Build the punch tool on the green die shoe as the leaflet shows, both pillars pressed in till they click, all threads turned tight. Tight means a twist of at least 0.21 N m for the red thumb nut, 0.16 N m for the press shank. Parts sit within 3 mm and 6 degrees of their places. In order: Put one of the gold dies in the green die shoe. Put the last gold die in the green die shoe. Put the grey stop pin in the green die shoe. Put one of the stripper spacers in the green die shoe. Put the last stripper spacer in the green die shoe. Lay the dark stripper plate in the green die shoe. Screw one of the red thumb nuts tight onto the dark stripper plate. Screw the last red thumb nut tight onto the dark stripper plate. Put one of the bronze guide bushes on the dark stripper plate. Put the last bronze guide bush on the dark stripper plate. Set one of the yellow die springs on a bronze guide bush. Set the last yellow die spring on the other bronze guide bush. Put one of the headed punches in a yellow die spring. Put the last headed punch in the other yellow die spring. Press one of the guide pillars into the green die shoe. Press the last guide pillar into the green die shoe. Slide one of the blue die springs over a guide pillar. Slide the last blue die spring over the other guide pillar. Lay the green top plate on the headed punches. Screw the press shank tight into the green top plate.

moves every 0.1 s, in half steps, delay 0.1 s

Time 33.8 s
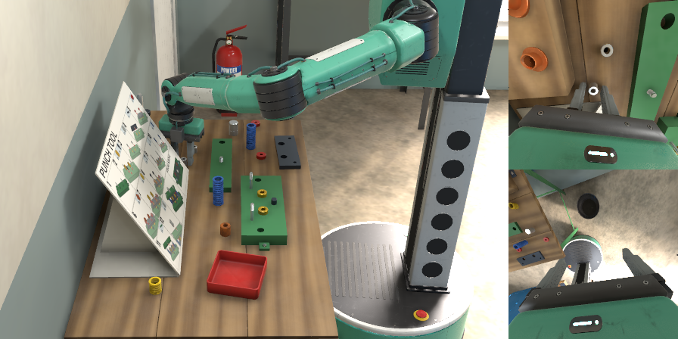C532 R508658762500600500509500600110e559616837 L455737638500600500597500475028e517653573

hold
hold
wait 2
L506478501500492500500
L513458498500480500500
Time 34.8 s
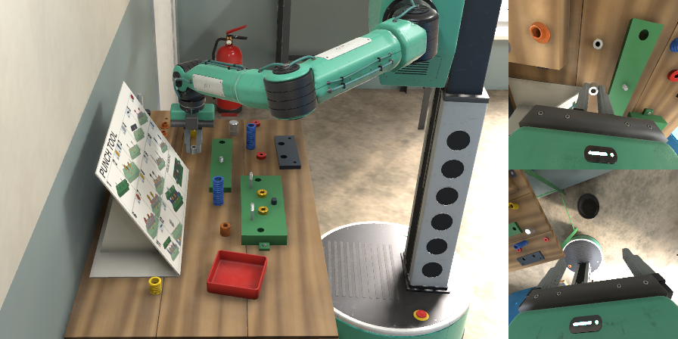C532 R508658762500600499509500600110e559616837 L465725635499600500600501505017e522648566

L572470419500440497500
L565476412500440497500
L558480407499442498500
L556480404499442498500
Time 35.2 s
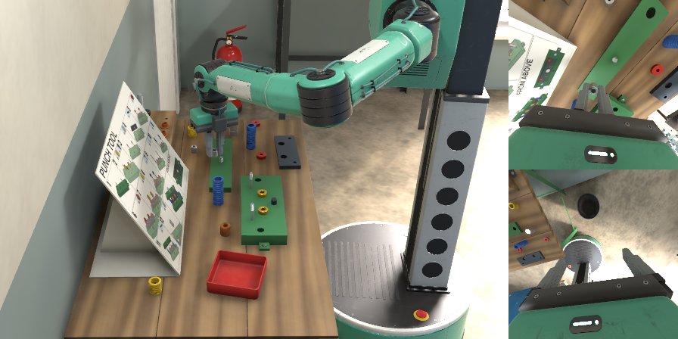C532 R508658762500600500509500600110e559617837 L479719618500600500588500548017e537644550

L553482404500442500500
L549482402500442500500
L548482400500440500500
L545482402499442498500
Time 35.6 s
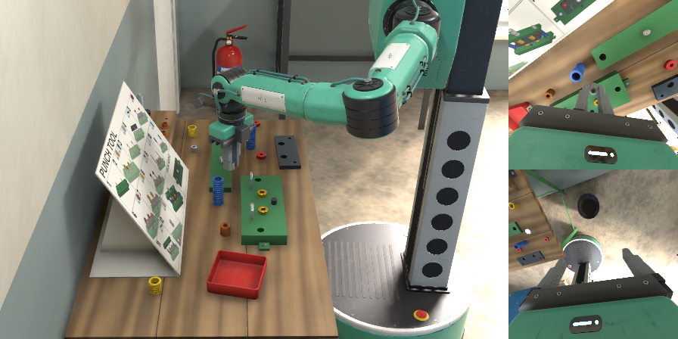C532 R508658761500600500509500600110e559617837 L490715596499600500560500580017e558643538

L543484401499442498500
L540486403500442500500
L538498410500446500500
L531510425500456500500
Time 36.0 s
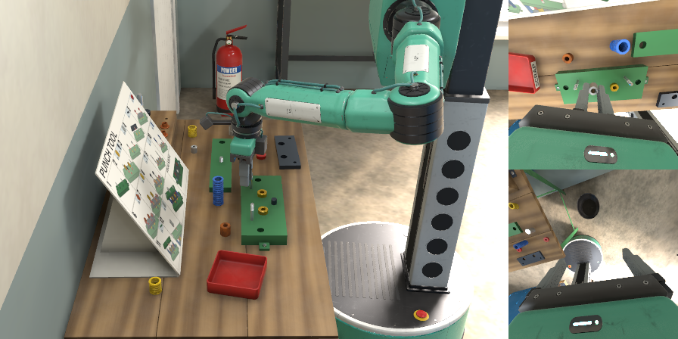C532 R508658761500600500509500600110e559617837 L498713575500600500520500598017e578642531

L519518451499468498500
L507520480499480498500
L503514498498490501500
L503504500
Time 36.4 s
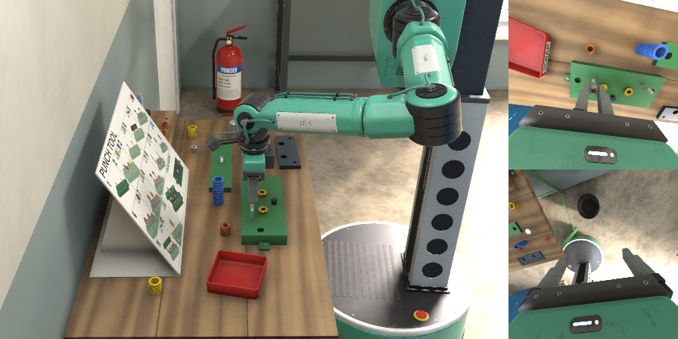C532 R508658761500600500509500600110e559617837 L502717566501600500499500600017e586642530

hold
hold
hold
hold
L501496504
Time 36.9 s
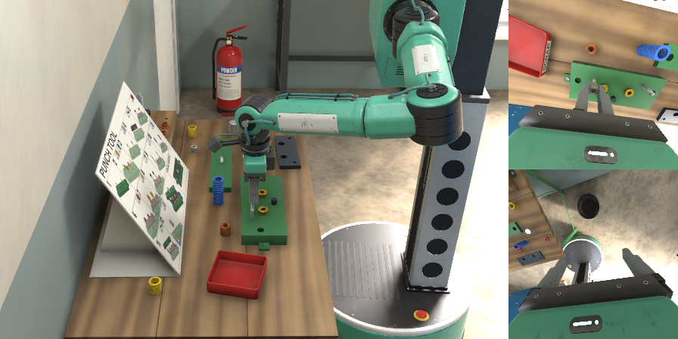C532 R508658761500600500509500600110e559617837 L502717566500600500499500600017e586642530

L499496506
hold
L501498502
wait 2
L503504500
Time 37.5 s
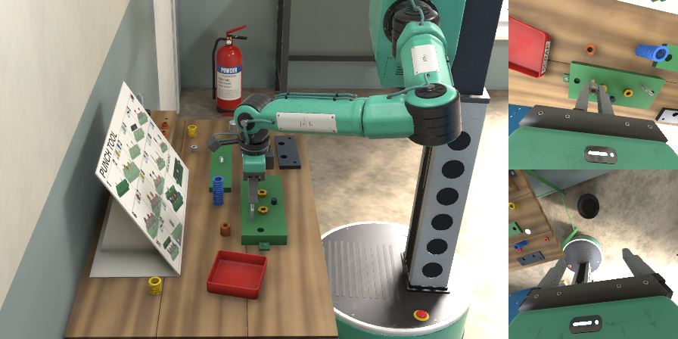C532 R508658761500600500509500600110e559617837 L501717567500600500499500600017e586642530

L503510500
L501516502
L501520502
L503536500
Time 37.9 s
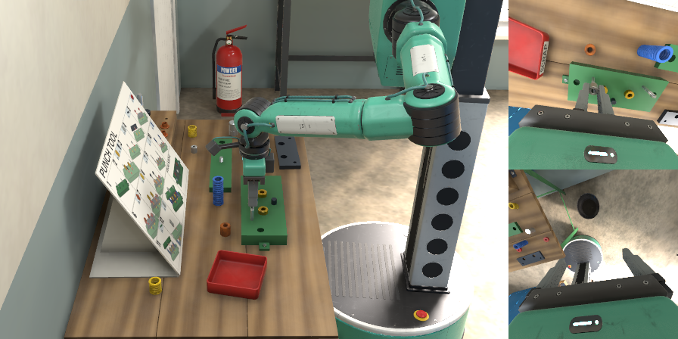C532 R508658761500600500509500600110e559617837 L501720567500600500499500600017e585642530

L503550500
L503546500498500501500
L503532500
L501514502
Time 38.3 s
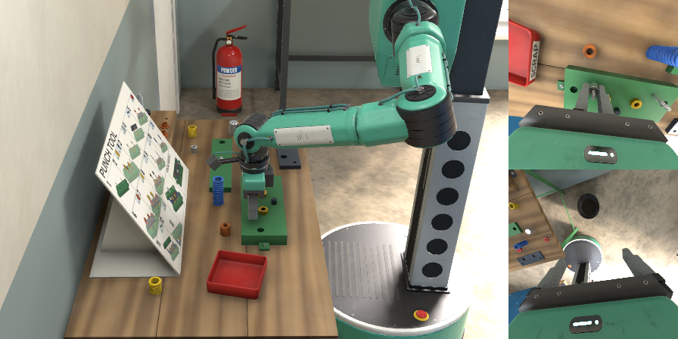C532 R508658761500600500509500600110e559617837 L502729567500600500499500600017e583643531

hold
L501500502
hold
L501500502500500500511
hold
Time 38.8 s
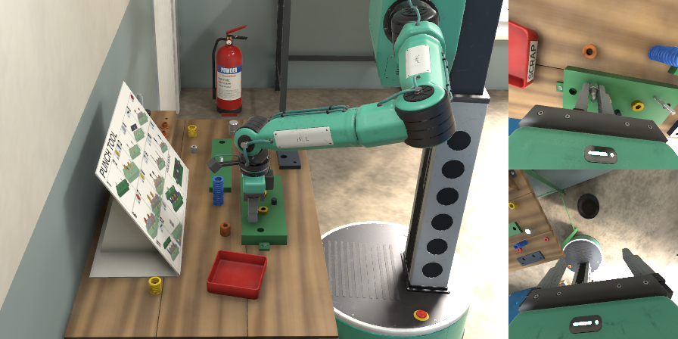C532 R508658761500600500509500600110e559617837 L502730567499600499499501600017e582643531

hold
hold
L503494500
L503478500
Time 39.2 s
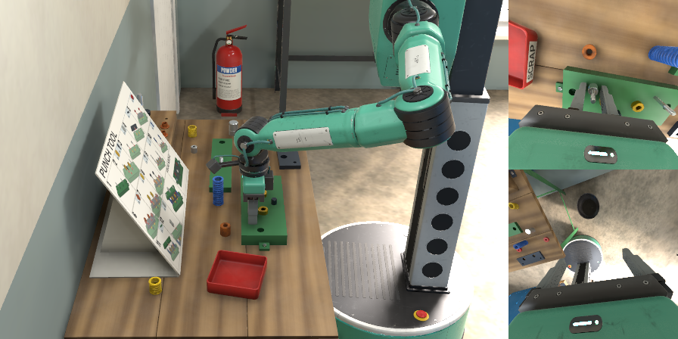C532 R508658761500600500509500600110e559617837 L502731567500600499499501600028e582643531

L500456503
L494428509
L487410520500500500506
L470424537
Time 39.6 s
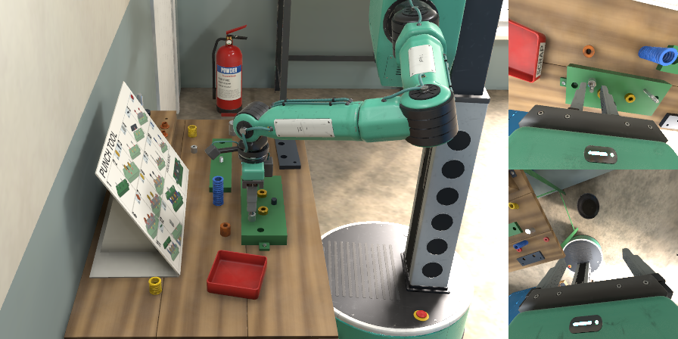C532 R508658761500600500509500600110e559617837 L500720568499600499499501600028e584642530

Re497502500 L454452556e432494513
L440484574
L436502582500500500500
L441516588
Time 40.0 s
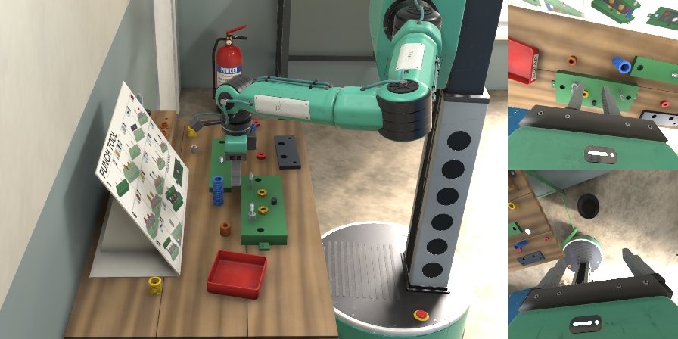C532 R508658761500600500509500600110e559617837 L490712580500600499499501600034e573641533

L444514589
L449514592
Re499500498 L450514597e406504552
L454514596e408504558
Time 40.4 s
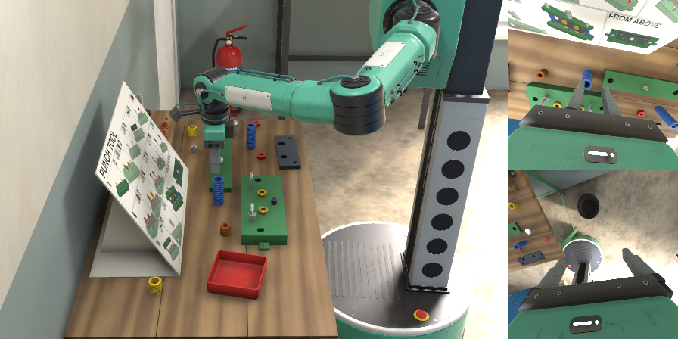C532 R508658761500600500509500600110e559617837 L479715597500600499499501600034e552643541

Re497502500 L458512598e417506559
L465514601e421508561
L468514601
L471510601
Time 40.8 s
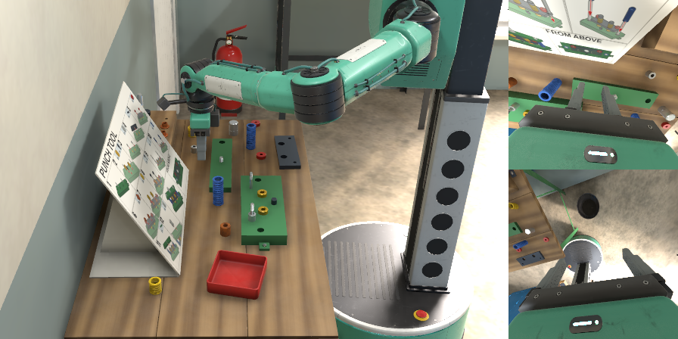C532 R508658762500600500509500600110e559617837 L469719621500600499499501600034e534644553

L475514603502500499500
L480516604
L485518604e441512578
L490526587e454514569
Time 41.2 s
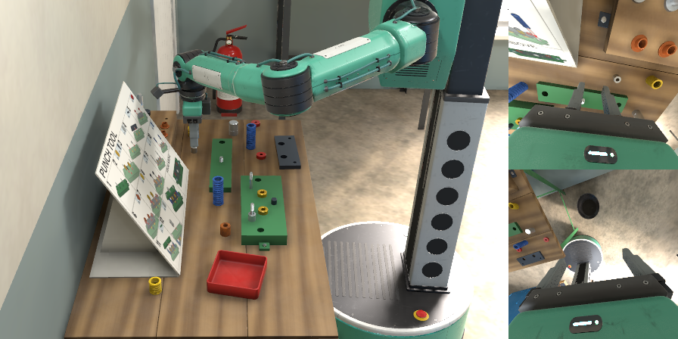C532 R508658762500600500509500600110e559617837 L463722640501600500499500600034e520647568

L494534569e466522558
L499536538e480524537
L501526514e490516520
L501512502
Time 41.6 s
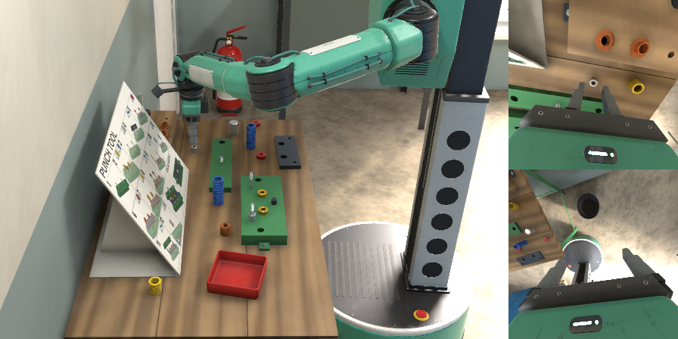C532 R508658762500600500509500600110e559617837 L461729655500600500499500600034e512651579

L502504499
hold
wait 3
L503498498
L505498496
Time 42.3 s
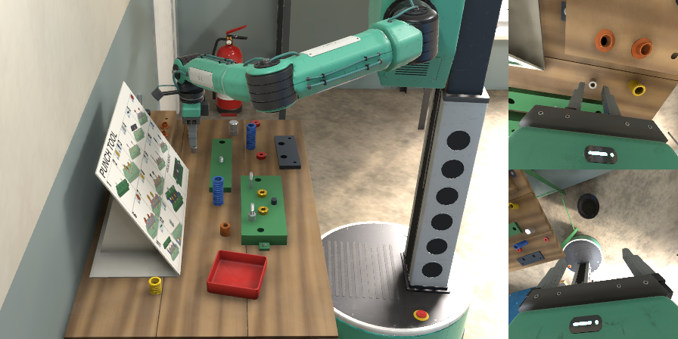C532 R508658762500600500509500600110e559617837 L461731655500600500499500600034e512652580

hold
hold
hold
L500514500
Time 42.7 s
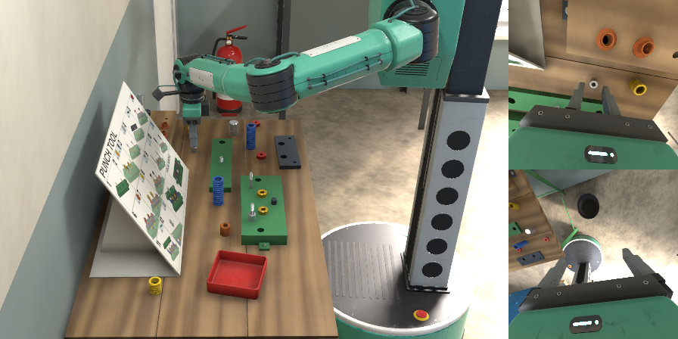C532 R508658762500600500509500600110e559617837 L462731655500600500499500600034e512652580

L500528500
L502530499
L502524499
L502514499
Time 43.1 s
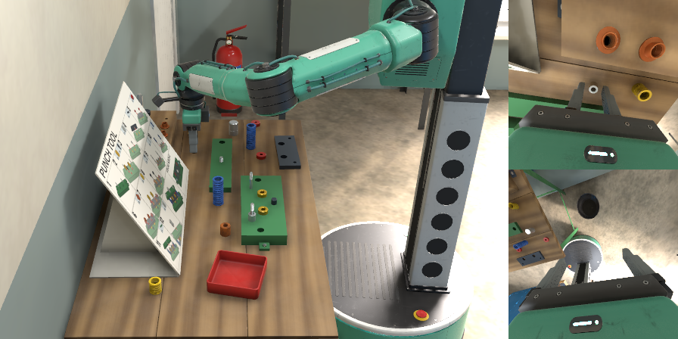C532 R508658762500600500509500600110e559617837 L461736655500600500499500600034e512654580

hold
L503498500
L503498500500500500466
hold
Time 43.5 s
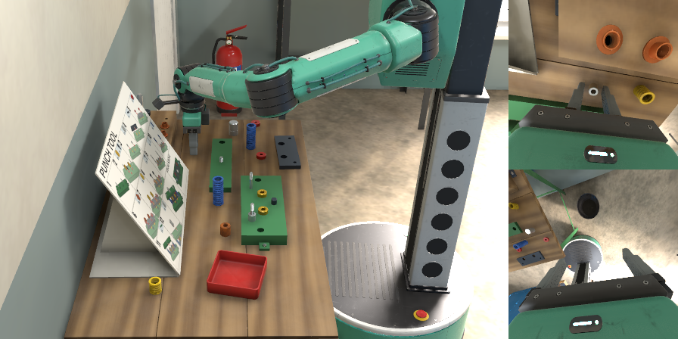C532 R508658762500600500509500600110e559617837 L462737655500600500499500600034e512655581

hold
hold
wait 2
L507482492
L516466481
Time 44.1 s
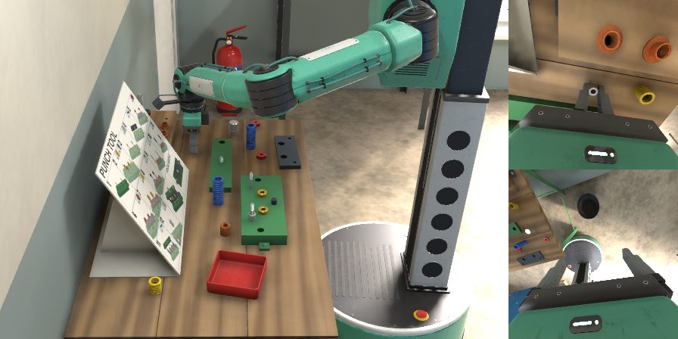C532 R508658762500600500509500600110e559617837 L462737655500600500499500600017e512655581

L533458453e528476450
L552462429e542472432
L561464415500500500500
L565468412
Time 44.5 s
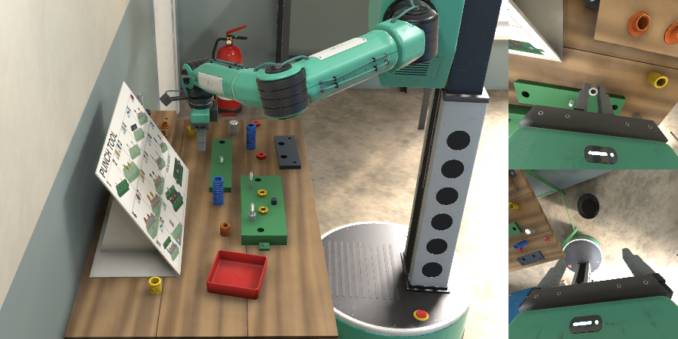C532 R508658762500600499509500600110e559617837 L469729644500600500499500600017e518650571

L563470414
L561470415
L563470416
L563470416e582482437
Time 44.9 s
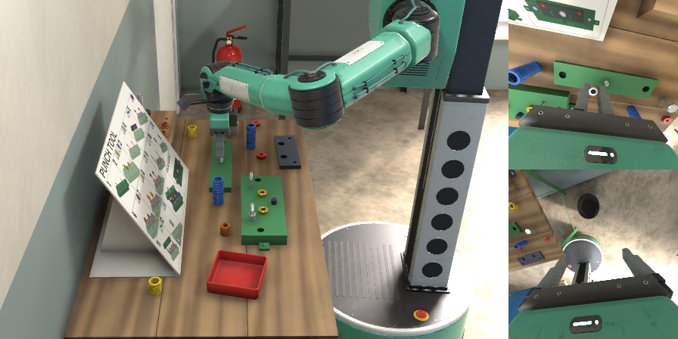C532 R508658762500600500509500600110e559617837 L482723626500600500499500600017e534647553

L561470415e588480440
L561470418
L556474424
L548480434
